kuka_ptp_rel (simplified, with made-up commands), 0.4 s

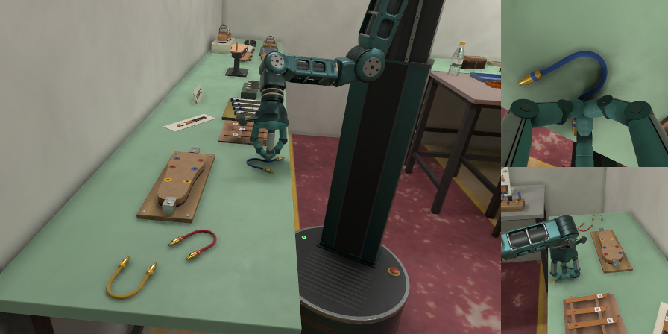R joints 49 3 91 39 -87 101, 350 -205 15, 0 0 -100, -87 -50 0, 0, tips 0 -9 145, 6 3 144, -6 4 144. Torso joints 764. Base. Camera 1186 183 458, -78 -41 -46, -49 87 6

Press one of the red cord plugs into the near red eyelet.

PTP_REL {A1 -0.19, A2 0.20, A3 -0.70, A4 -0.07, A5 0.45, A6 -0.13}
GRIP(33.1)
SET_thumb({thumb_x 0.0, thumb_y -26.3, thumb_z 13.5})
SET_index({index_x 30.0, index_y 17.7, index_z 20.1})
SET_middle({middle_x -29.9, middle_y 16.9, middle_z 20.1})
